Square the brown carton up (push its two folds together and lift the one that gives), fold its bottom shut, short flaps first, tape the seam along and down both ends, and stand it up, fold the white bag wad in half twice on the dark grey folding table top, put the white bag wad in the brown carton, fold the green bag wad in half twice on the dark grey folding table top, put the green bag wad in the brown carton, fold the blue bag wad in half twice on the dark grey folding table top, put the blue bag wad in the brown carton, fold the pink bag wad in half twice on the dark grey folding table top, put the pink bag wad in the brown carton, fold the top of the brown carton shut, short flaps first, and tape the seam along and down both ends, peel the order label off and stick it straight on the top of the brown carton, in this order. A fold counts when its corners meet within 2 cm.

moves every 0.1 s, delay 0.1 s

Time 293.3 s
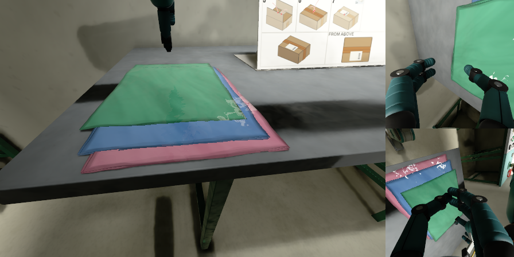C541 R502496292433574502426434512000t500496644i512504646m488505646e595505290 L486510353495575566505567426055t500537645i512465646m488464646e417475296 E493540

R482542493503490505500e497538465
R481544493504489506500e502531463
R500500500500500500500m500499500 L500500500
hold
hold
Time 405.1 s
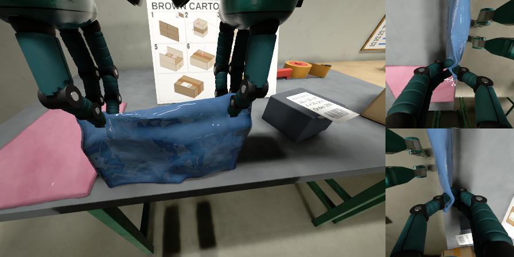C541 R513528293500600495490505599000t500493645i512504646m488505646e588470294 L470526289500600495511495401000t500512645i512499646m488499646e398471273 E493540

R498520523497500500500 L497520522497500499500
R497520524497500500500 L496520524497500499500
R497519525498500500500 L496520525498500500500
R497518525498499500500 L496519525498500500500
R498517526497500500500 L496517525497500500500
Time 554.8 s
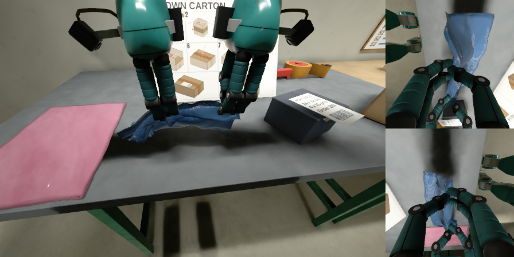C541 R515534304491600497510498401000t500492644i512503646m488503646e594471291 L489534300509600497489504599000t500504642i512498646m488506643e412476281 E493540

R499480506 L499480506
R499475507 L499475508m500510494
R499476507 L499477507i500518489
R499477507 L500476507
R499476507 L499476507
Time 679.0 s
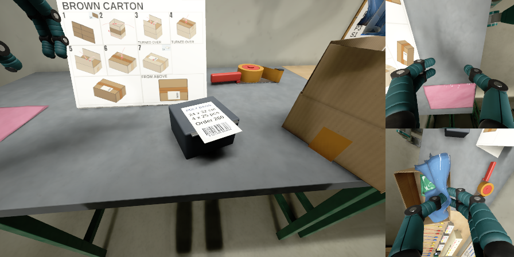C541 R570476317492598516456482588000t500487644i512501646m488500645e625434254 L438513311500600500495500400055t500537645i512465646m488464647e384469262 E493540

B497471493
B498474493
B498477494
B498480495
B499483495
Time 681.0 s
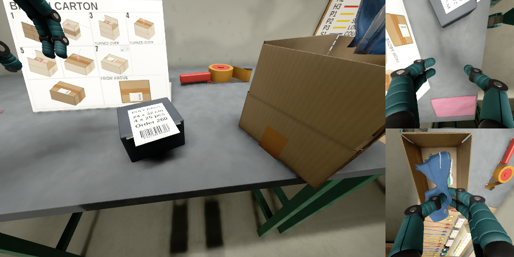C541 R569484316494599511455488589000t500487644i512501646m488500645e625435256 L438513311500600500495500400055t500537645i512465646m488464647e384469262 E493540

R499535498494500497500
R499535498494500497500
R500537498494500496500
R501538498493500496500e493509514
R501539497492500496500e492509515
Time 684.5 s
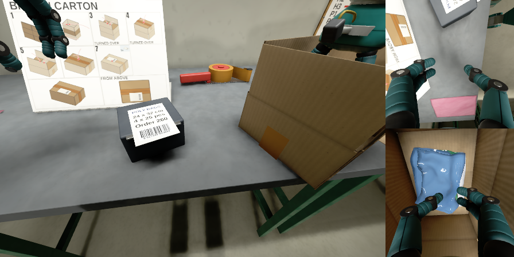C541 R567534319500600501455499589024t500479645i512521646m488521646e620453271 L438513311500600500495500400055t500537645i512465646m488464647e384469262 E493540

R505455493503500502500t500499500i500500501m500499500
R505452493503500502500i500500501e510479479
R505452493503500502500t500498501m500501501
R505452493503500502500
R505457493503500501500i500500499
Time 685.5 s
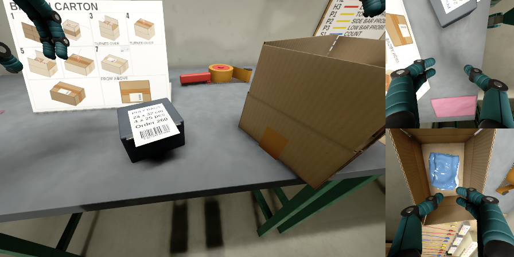C541 R571500314496599509455490589024t500479646i512520646m488520647e627440255 L438513311500600500495500400055t500537645i512465646m488464647e384470262 E493540

hold
R489496497502489503500t500496500i500504501m500504500
R477493495504478507500t500488500i500513501m500512500
R472491494505474508500t500485500i500516500m500515500
R472491494504474509500
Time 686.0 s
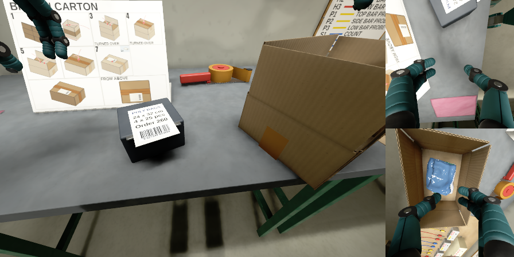C541 R564498313486598511439483577038t500472646i512527647m488527647e627440255 L438513311500600500495500400055t500537645i512465646m488464647e384470262 E493540

R473492494504473509500
R473492494505473509500i500502500
R472492494505474509500e497500505
R472491495504474509500e496499507
R473491495504474509500
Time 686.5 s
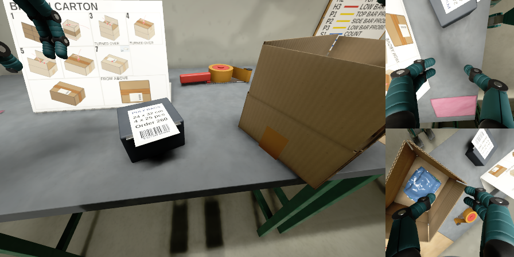C541 R549493310466594508414465537055t500463646i512536647m488535647e627440256 L438513311500600500495500400055t500537645i512465646m488464647e384470262 E493540

R473491495505474509500
R472492495505473509500
R474492496504475508500
R484495497502485505500
R495499499501495502500
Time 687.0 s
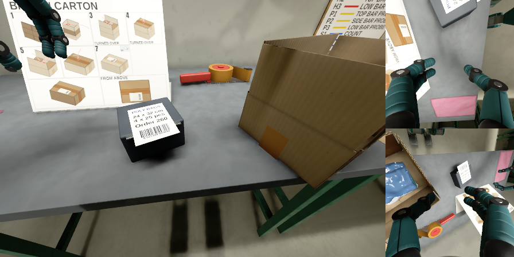C541 R534488307451587495413451492055t500463646i512536647m488535647e623442263 L438513311500600500495500400055t500537645i512465646m488464647e384469262 E493540

hold
hold
R500500500
B500501500
B500503500
B499506500
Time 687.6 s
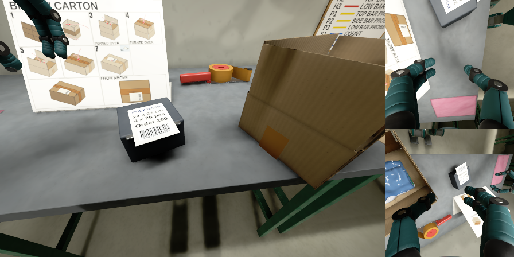C541 R534488307450587495414450491055t500463646i512536647m488535647e622442264 L438513311500600500495500400055t500537645i512465646m488464647e384469262 E493540

B499508500
B499511500
B499513500
B499515500
B499517500
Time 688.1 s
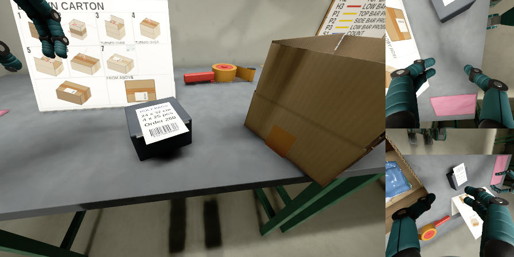C541 R534488307450587495414450491055t500463646i512536647m488535647e622442264 L438513311500600500495500400055t500537645i512465646m488464647e384469262 E493540

B498519500
B498521500
B498523500
B498525500
B498526500
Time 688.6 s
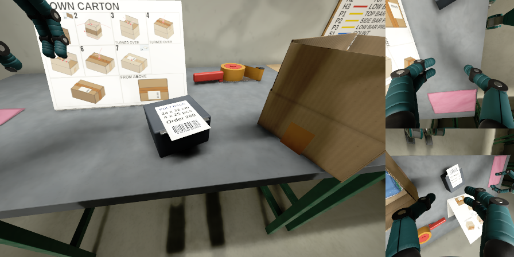C541 R534488307450587495414450491055t500463646i512536647m488535647e622442264 L438513311500600500495500400055t500537645i512465646m488464647e384469262 E493540

B497528500
B497530500
B497532500
B497533500
B497534500
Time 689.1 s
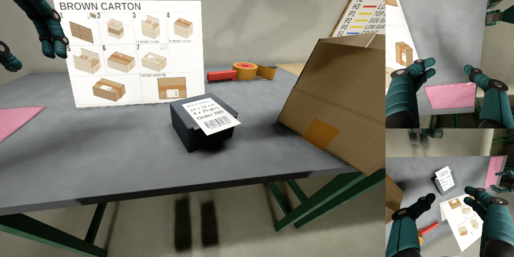C541 R534488307450586495414450491055t500463646i512536647m488535647e622442264 L438513311500600500495500400055t500537645i512465646m488464647e384469262 E493540

B497536500
B497537500
B497537500
B497538500
B496539500
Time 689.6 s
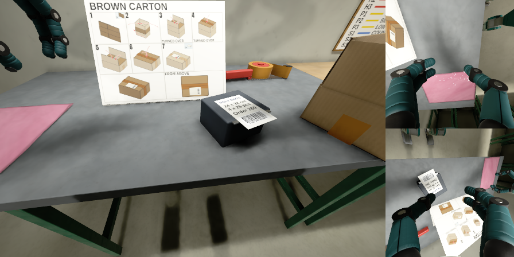C541 R534488307450587495414450491055t500463646i512536647m488535647e623442264 L438513311500600500495500400055t500537645i512465646m488464647e384469262 E493540

B496540500
B496540500
B497540499
B497540499
B496540500
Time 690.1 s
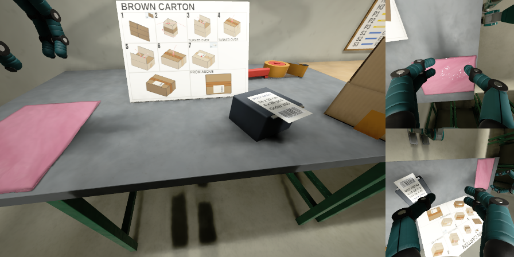C541 R534488307450587495414450491055t500463646i512536647m488535647e623442264 L438513311500600500495500400055t500537645i512465646m488464647e384469263 E493540

B496540500
B496540500
B497540500
B497539500
B497538500
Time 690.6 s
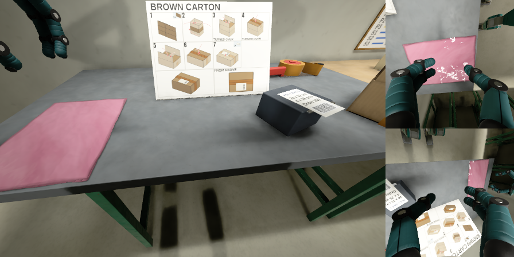C541 R534488307450587495414450491055t500463646i512536647m488535647e622442264 L438513311500600500495500400055t500537645i512465646m488464647e384469263 E493540

B496538500
B496537500
B497536500
B497534500
B497533500
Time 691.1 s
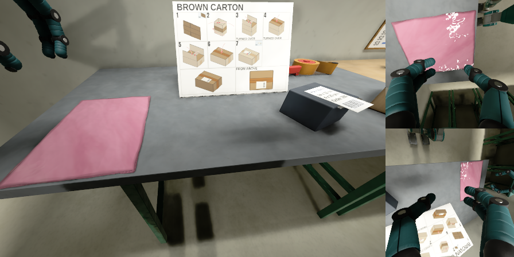C541 R534488307450587495414450491055t500463646i512536647m488535647e623442264 L438513311500600500495500400055t500537645i512465646m488464647e384469263 E493540

B497531500
B498530500
B498529500
B498527500
B497525500
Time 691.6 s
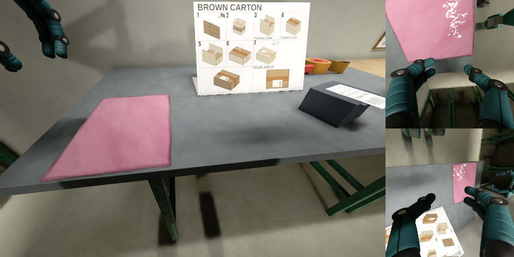C541 R534488307450587495414450491055t500463646i512536647m488535647e622442264 L438513311500600500495500400055t500537645i512465646m488464647e384469262 E493540

B498523500
B498521500
B498519500
B498517500
B499515500
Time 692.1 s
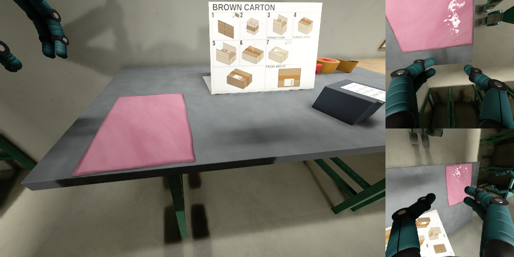C541 R534488307450587495414450491055t500463646i512536647m488535647e623442264 L438513311500600500495500400055t500537645i512465646m488464647e384469262 E493540

B499512500
B499510500
B499508500
B500506500
hold
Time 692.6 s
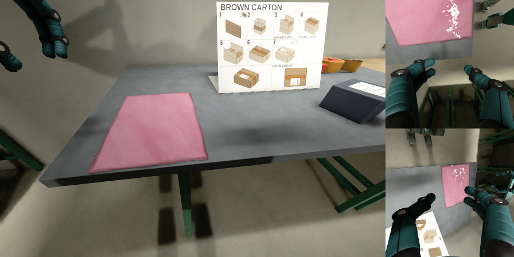C541 R534488307450587495414450491055t500463646i512536647m488535647e622442264 L438513311500600500495500400055t500537645i512465646m488464647e384469262 E493540

hold
hold
hold
hold
hold
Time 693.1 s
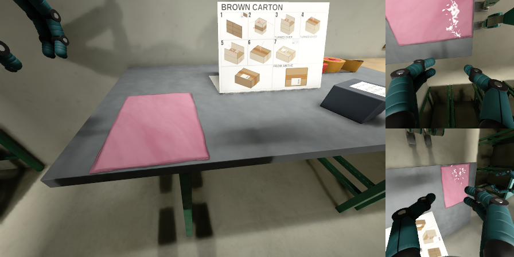C541 R534488307450587495414450491055t500463646i512536647m488535647e622442264 L438513311500600500495500400055t500537645i512465646m488464647e384469262 E493540

hold
hold
R491513506498510497500 L509518511500497500500
R481526512495521494500 L517535522500494500500
R477531516494525493500 L520544527500492500500
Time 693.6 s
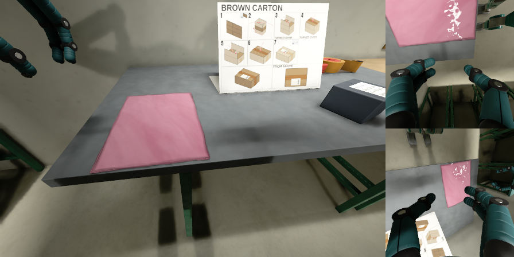C541 R531492309453588498412453501055t500463646i512536647m488535647e621443266 L441518314500600500498500400055t500537645i512465646m488464647e385471264 E493540

R478529516494526492500 L520542528501492500500
R478529515494526492500 L520542526501492500500
R478530515495525493500e471501525 L519539524501493501500
R478531515495525493500 L511524515501496501500
R478530515495526493500 L504508506
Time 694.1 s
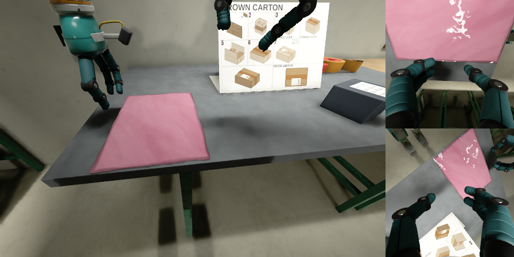C541 R519508317467594506418468546055t500463646i512536647m488535647e608444280 L452539328499600499512499401055t500537645i512464646m488464647e400483273 E493540

R478530515494526492500
R478530515494525492500
R478530515495525493500
R478530516495525493500e456510517
R478530516495525492500
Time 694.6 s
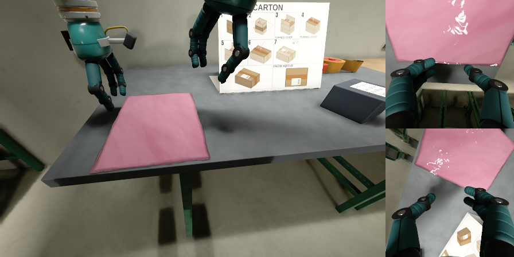C541 R508525326484598507446485583055t500463646i512536647m488535647e587449293 L452540328499600500512500401055t500537645i512464646m488464647e402484273 E493540

R478530515495525492500
R478532515494525493500
R479529515495524494500
R487517509498515496500
R496505503
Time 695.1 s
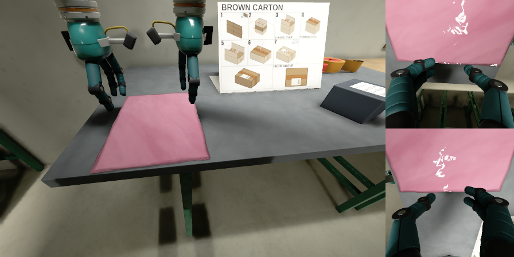C541 R497541334499600500486500599055t500463646i512536647m488535647e562459299 L452540328499600500512500401055t500537645i512464646m488464647e402484273 E493540

hold
hold
R500515499 L500515499
R499529498 L501529499
R499534497e494517501 L501533499500499500500
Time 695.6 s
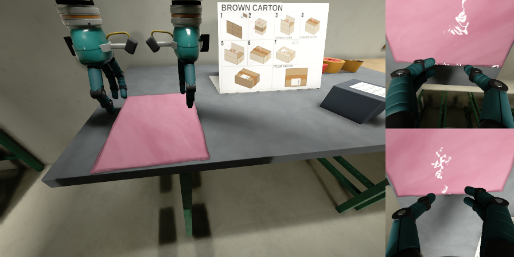C541 R496546334500600500487500599055t500463646i512536647m488535647e559461299 L452544328499600500512500401055t500537645i512464646m488464647e402485273 E493540

R500527499500500500500 L502527500
R500521498 L501521499
R500515499 L500515499
R500507500 L500508500
R500503500
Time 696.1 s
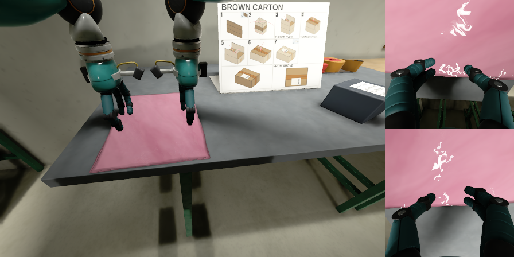C541 R496557333500600500487500599055t500463646i512536647m488535647e557469299 L453556328500600501513501401055t500537645i512465646m488465646e403492272 E493540

Rm500501500
hold
Rt500499500i500501500 Li500499500
Lt500501500
Rm500502500 Li500499501
hold
Rt500504500i500496500m500497500 L500502500t500496501i500503501m500504501
Rt500505500m500495500 Li500505500m500505500
Ri500495500 L500503499t500495500
Rt500505500i500495500m500495500 Lt500495500i500505500m500505500
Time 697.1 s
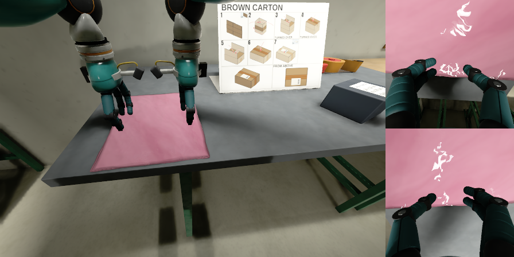C541 R496557333500600500487500599050t500466645i512533646m488533646e557469299 L453555328500600501513501401050t500535646i512467647m488467647e403492272 E493540

Rt500505500i500495500m500495500 Lt500495500i500505500m500505500
Rt500505500 Lt500495500m500505500
R501504500t500505500i500496500m500496500 Lt500495500i500505500m500505500
Rt500505500i500496500m500496500 L499504500t500495500i500505500m500505500
Rt500505500i500496500m500496500 Lt500495500m500505500
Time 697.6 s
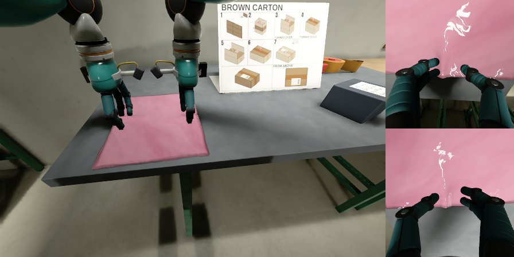C541 R496557333500600500487500599040t500471645i512529646m488528646e557469299 L453555328500600501513501401040t500530646i512472646m488473646e403492272 E493540

Rt500505500i500496500m500496500 Lt500495500i500504500m500505500
Rt500505500i500496500m500496500 Lt500495500i500504500m500505500
Rt500505500i500496500m500496500 Lt500495500i500504500m500505500
Rt500504500i500496500m500496500 Lt500495500i500504500m500505500
Rt500504501i500496501m500496501 Lt500495500i500504500m500504500
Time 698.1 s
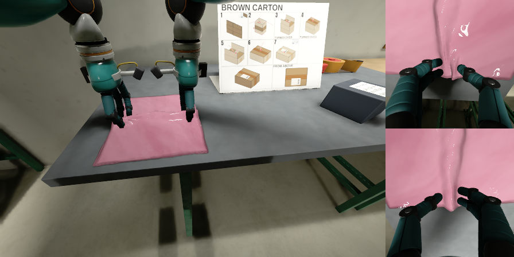C541 R496557333500600500487500599027t500478645i512522646m488522646e557469299 L453556328500600500513500401025t500523645i512479646m488481646e403492272 E493540

Rt500504501i500496501m500496501 Lt500496500i500504500m500504500
Rt500504500i500496500m500496500 Lt500496500i500504500m500504500
Rt500505500i500495500m500495500 Lt500496500m500504500
Rt500505500i500495500m500495500 L500504500500500500500t500496501i500504501m500504501
Rt500504500i500496500m500496500 Lt500497501m500504501
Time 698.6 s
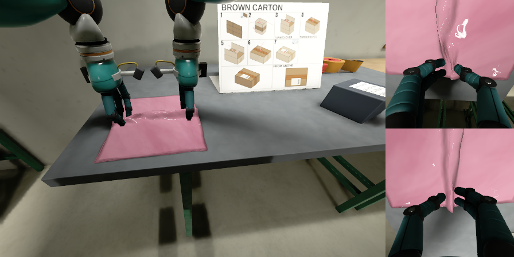C541 R496557333500600500487500599014t500485645i512516646m488515646e557469299 L453556328500600501513501401013t500516645i512485646m488487646e403492272 E493540

Rt500504500i500496500m500496500 Lt500496500i500504500m500504500
Rt500504500i500496500m500496500 Lt500495500i500505500m500505500
Ri500496500m500496500 Lt500495500i500505500m500505500
Rt500503501i500496501m500496501 Lt500501500i500505500m500505500
Rt500504500i500496500m500496500 Lt500501500i500505500m500505500
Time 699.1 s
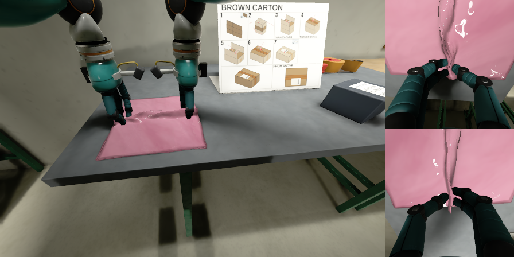C541 R496557333500600500487500599003t500490645i512510646m488510646e557469299 L453555328500600501513501401003t500512646i512490647m488492647e403492272 E493540

R500505500t500504500i500495500m500495500 Li500505500m500506500
Rt500499500i500494500m500494500 L499504499i500505500m500506500
R501505499m500499500 Li500505500
Ri500494500 Li500506500
R501504498t500505498i500496498m500496498 L499505499i500501499m500502499
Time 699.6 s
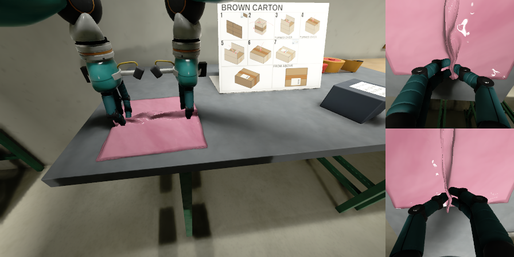C541 R496557334500600501487499599000t500490646i512506647m488507647e557469299 L453555328500600501513501401001t500515646i512494647m488498647e403492272 E493540

Rt500515493i500490495m500488495 Lt500488495i500508496m500509496
R501504499t500524487i500483490m500481491 L499504499t500478490i500515492m500516492
Rt500526485i500480489m500479489 L499504499t500472485i500521489m500521488
R501504500m500480490 Li500520489
hold
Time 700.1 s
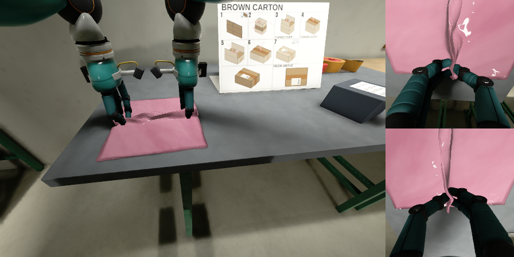C541 R496557333500600500487500599000t500492645i512504646m488505646e557469299 L453555328500600501513501401000t500514646i512496646m488499647e403492272 E493540

Rt500524486
hold
hold
Rm500481490
hold
hold
